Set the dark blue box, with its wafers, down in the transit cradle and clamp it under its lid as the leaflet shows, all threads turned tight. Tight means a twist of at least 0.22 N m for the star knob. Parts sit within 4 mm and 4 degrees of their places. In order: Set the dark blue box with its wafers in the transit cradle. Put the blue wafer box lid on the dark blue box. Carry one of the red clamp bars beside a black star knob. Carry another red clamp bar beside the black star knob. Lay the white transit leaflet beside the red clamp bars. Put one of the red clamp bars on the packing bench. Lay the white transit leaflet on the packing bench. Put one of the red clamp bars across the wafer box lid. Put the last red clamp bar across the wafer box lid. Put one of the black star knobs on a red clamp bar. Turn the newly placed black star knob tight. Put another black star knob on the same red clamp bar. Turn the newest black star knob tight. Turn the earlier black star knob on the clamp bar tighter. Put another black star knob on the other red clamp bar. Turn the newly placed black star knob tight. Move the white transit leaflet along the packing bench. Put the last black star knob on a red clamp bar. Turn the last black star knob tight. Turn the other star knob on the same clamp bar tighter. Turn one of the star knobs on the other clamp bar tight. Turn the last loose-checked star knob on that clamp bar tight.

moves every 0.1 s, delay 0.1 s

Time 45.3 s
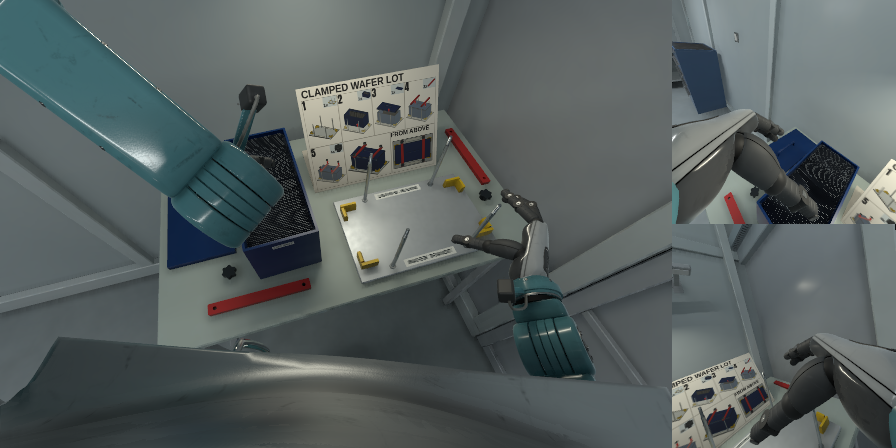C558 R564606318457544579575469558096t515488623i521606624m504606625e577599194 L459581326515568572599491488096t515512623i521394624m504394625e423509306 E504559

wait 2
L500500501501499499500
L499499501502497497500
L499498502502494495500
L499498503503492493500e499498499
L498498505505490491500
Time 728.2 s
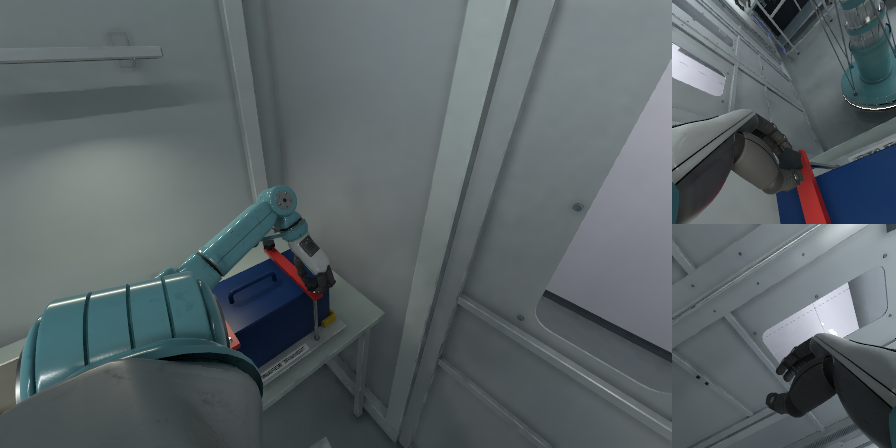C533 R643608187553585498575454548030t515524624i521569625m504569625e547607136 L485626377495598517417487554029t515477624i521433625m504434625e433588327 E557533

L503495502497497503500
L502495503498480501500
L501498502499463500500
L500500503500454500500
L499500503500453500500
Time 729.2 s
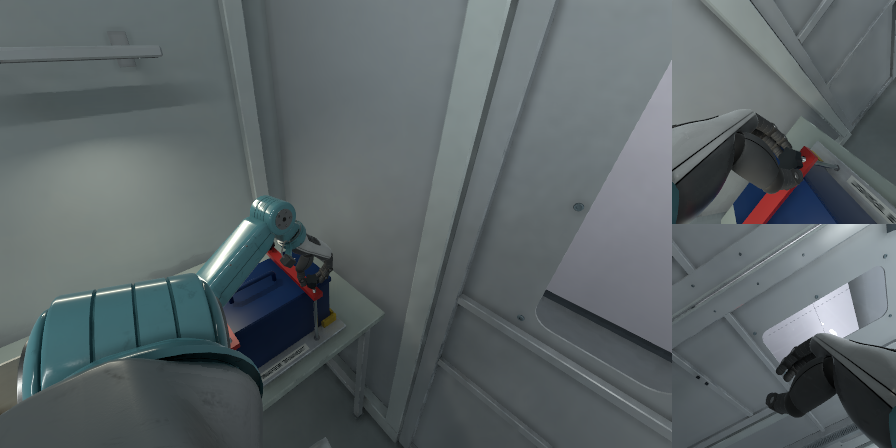C533 R643607187553584498575454548030t515524624i521569625m504569625e547607136 L484624379485599496427486434029t516476624i521433625m504434625e434600313 E557533

L497500501500455500500
L499500500501471500500
L500500500
L499500500
hold
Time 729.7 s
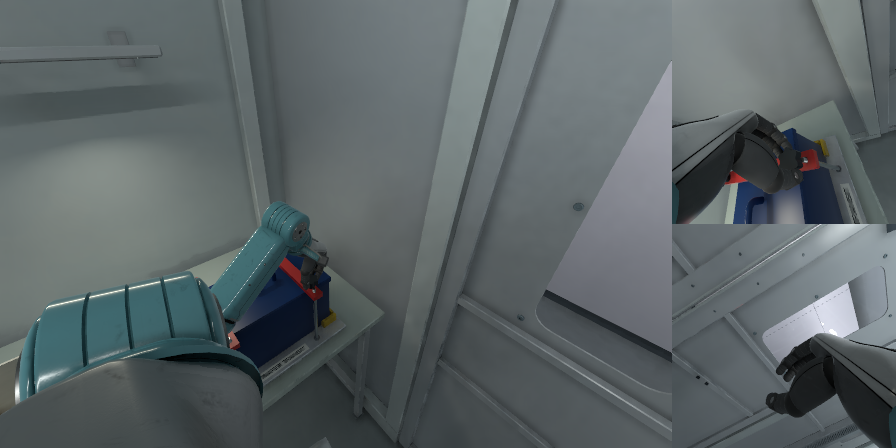C533 R643607187553585498575454548030t515524624i521569625m504569625e547607136 L483624379488599491461487409029t516476624i521433625m504434625e439605310 E557533

hold
hold
hold
L499501500
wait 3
L502499499
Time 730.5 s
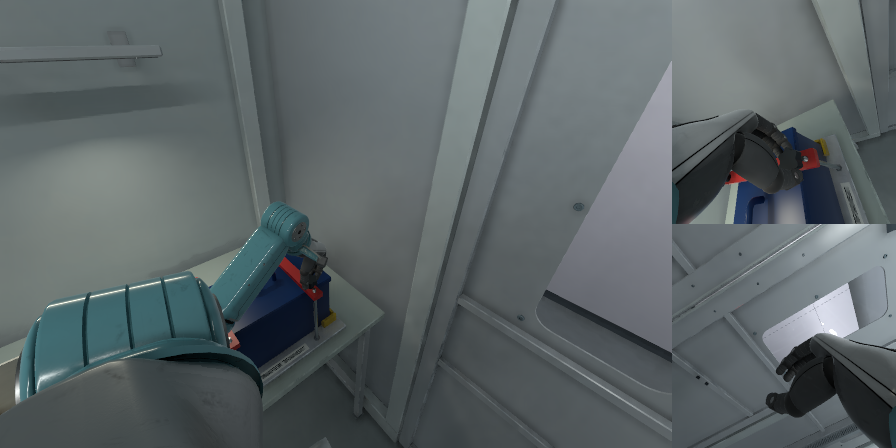C533 R643607187553585498575454548030t515524624i521569625m504569625e547607136 L483624379487599491460487409029t516476624i521433625m504434625e439605310 E557533

L504499498
L505499498
L504499498t501481495
L503499499
hold
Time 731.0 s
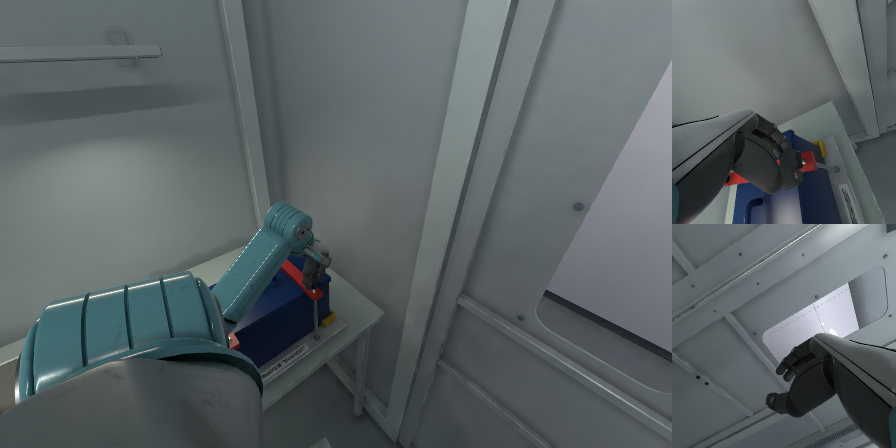C533 R643607187553585498575454548030t515524624i521569625m504569625e547607136 L484624378487599491460487409029t516476624i521433625m504433625e440605311 E557533

hold
hold
L500501501
L501503501
L501505501
L501506500
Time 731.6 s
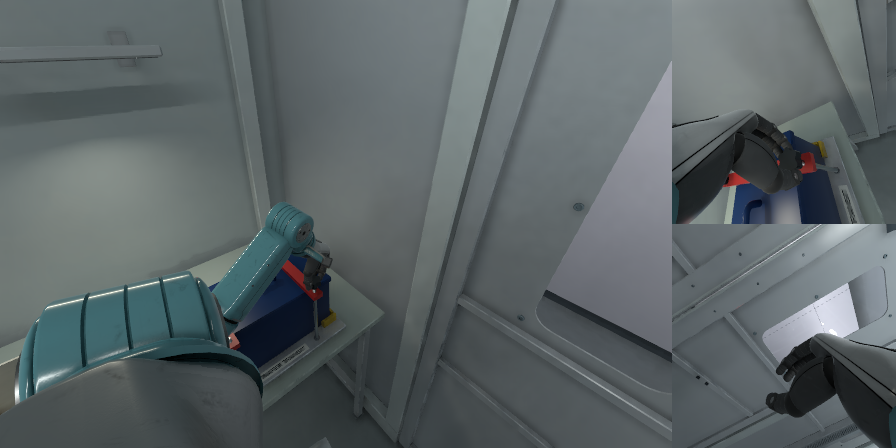C533 R643607187553585498575454548030t515524624i521569625m504569625e547607136 L485625378487599491460487409029t515476624i521433625m504433625e440605311 E557533

L500506500
L500505500499503500500
L501503499500519500500
L502502498500537500500
L502501497500546500500
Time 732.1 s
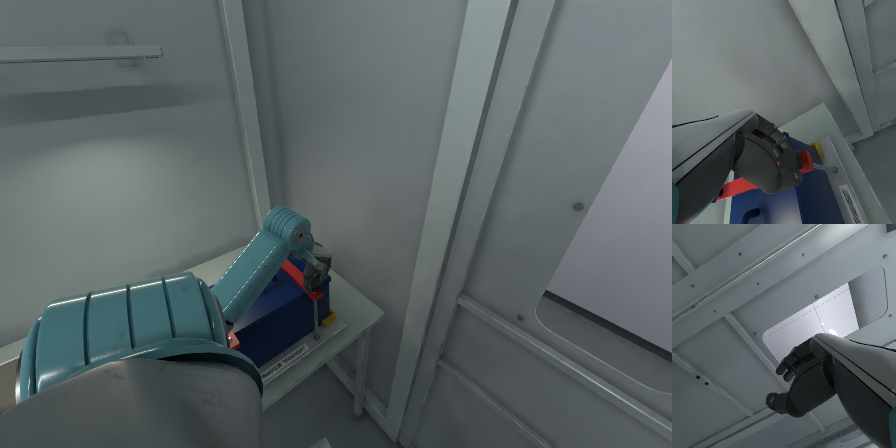C533 R643607187553585498575454548030t515524624i521569625m504569625e547607136 L485627378486599494445487418029t515477624i521433625m504434625e438604310 E557533

L501501496499548500500
L501501496499548500500e489482515
L500501496499548500500e494483517
L500501495499548500500t504480495
L499501495499548500500
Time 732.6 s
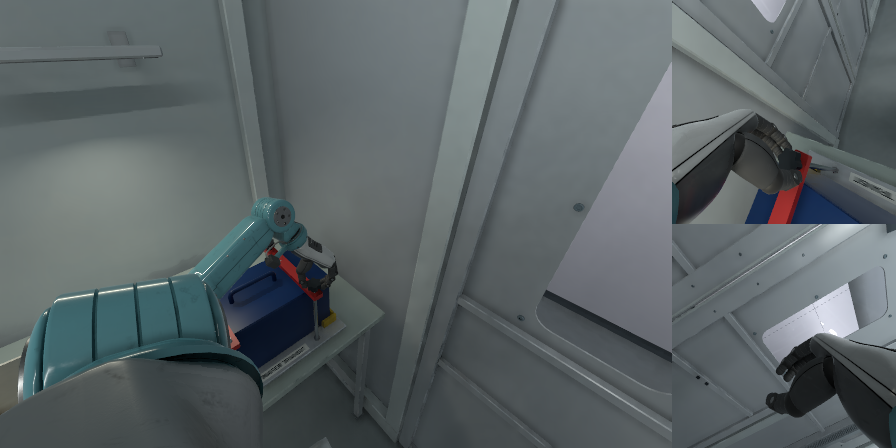C533 R643607187553585498575454548030t515524624i521569625m504569625e547607136 L485627377486599507402487489029t514477624i521433625m504433625e431595317 E557533

L498501495499548500500
L498501495500545500500
L498501496500529501500
L499501496499511501500
L499501497499502501500
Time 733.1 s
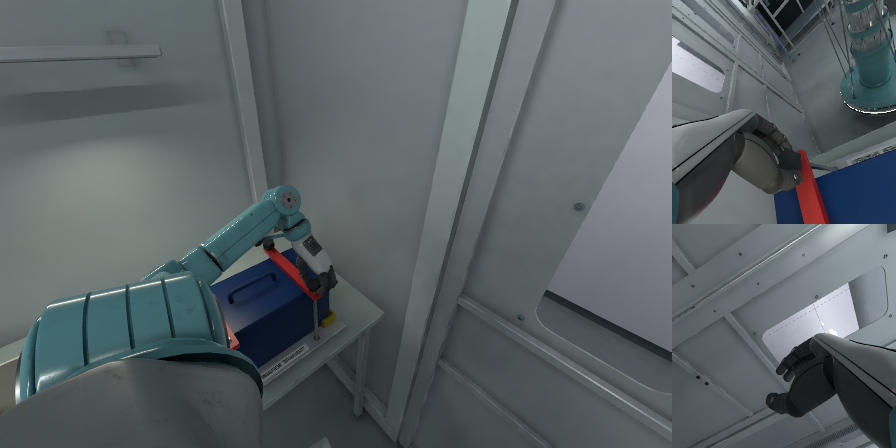C533 R643607187553585498575454548030t515524624i521569625m504569625e547607136 L485627377494599515417487554029t514477624i521433625m504434625e432586327 E557533

hold
Lt503485497i500508498m500503499
Lt501495499i500503499m500501499
Lt500501500i500499500m500499500
L499501497t500501500m500499500
Lt501501500i500498500m500498500
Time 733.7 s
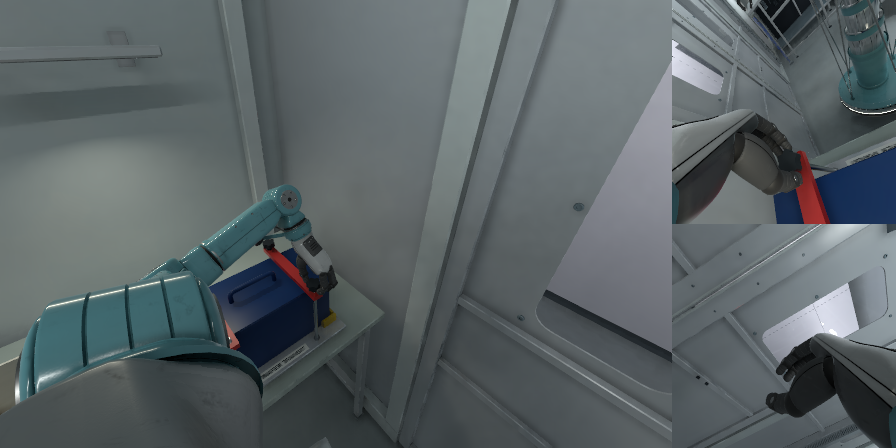C533 R643607187553585498575454548030t515524624i521569625m504569625e547607136 L485627376494599514417487555032t513479624i521433625m504433624e432586328 E557533

Lt501501500i500497500m500497500
Lt501504499i500494500m500493500
Lt501505500i500494501m500493501
Lt501502500i500495501
Lm500497500
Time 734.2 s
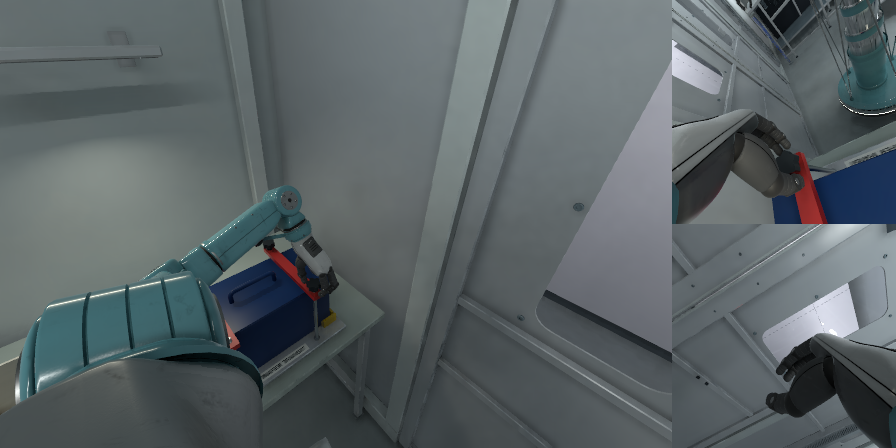C533 R643607187553585498575454548030t515524624i521569625m504569625e547607136 L485627376493599514417486554043t514484624i521426625m504426625e432586328 E557533

L500499500t501500500i500497500m500497500
L501493500t500501500i500497500m500497500
L502486499499500500500t500501500
L503484500496500497500
L504486500492500494500
L504489500489500492500e506494508
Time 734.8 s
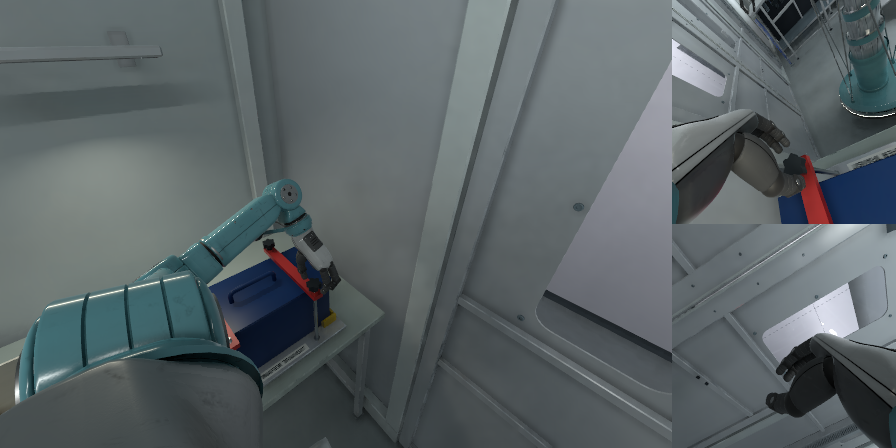C533 R643607187553585498575454548030t515524624i521569625m504569625e547607136 L486622376496599510417491555047t515484624i521422626m504422625e433584330 E557533

L504491500487500491500e505491509
L504493501486500490500e507492509
L504495501486500489500e508493509
L503497501487500490500e508493509
L502499500488500492500
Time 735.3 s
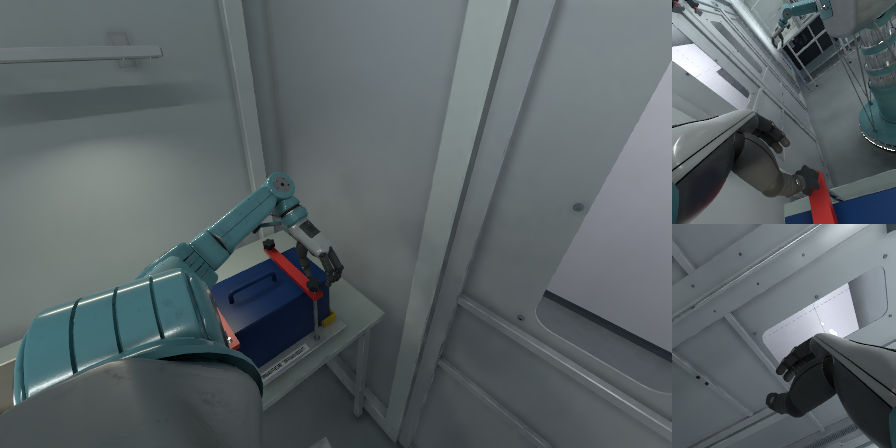C533 R643608187553585498575454548030t515524624i521569625m504569625e547607136 L489618375514598486418519554048t515484624i521422626m504422625e436580335 E557533

L501500500491500494500e508497506
L501500500493500495500
L500500501
hold
hold
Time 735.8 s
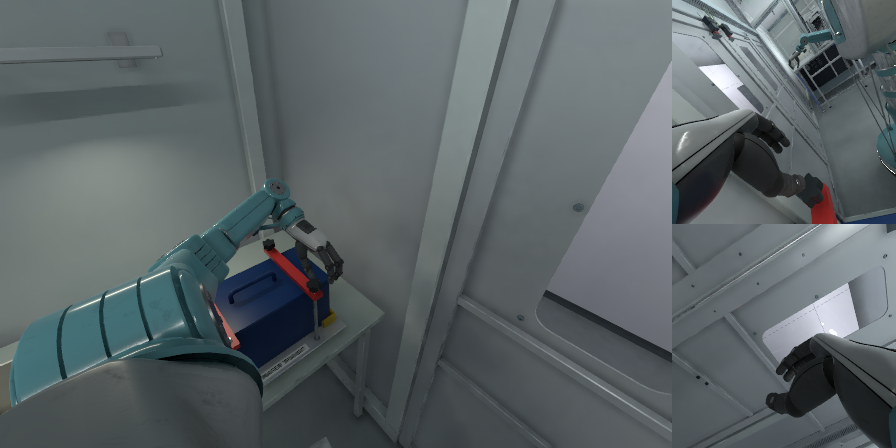C533 R643608187553585498575454548030t515524624i521569625m504569625e547607136 L490617375523594474420533550048t515484624i521422626m504422625e440580337 E557533

hold
Lt505498501i500496500m500499500
Lt530483498i501478498m500487502
Lt550461486i503459490m500461500
Lt548441468i505446476m500441488
Lt520433456i504457475m501443477
